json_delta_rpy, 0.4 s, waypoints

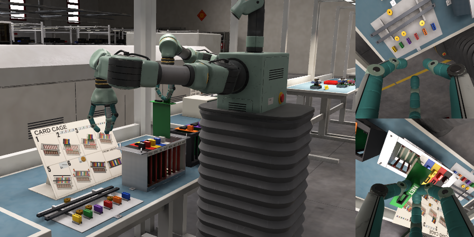R 446 -17 375, 2 1 -100, -1 100 1, 7, tips 0 -15 145, 3 9 142, -6 8 142. L 408 410 314, 0 0 -100, 1 -100 0, 34, tips 0 25 147, 21 -12 147, -22 -12 147. Base. Camera -562 1376 627, 55 -81 -20, -83 -56 2

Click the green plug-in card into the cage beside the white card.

{"right": {"position": {"x": 0.9, "y": -2.0, "z": -36.7}, "rotation": {"roll": 0.3, "pitch": -0.3, "yaw": 0.9}, "grip": 0.33, "thumb": {"thumb_x": 0.0, "thumb_y": 39.4, "thumb_z": -32.6}, "index": {"index_x": -34.1, "index_y": -25.8, "index_z": -43.7}, "middle": {"middle_x": 35.1, "middle_y": -25.6, "middle_z": -44.0}}, "left": {"position": {"x": 0.0, "y": -1.1, "z": 0.4}, "thumb": {"thumb_x": 0.0, "thumb_y": 0.1, "thumb_z": 0.0}, "index": {"index_x": 0.2, "index_y": -0.2, "index_z": 0.1}, "middle": {"middle_x": -0.3, "middle_y": -0.1, "middle_z": 0.1}}, "base": {"forward": -0.2, "left": -0.2, "turn_left": 0.0}}
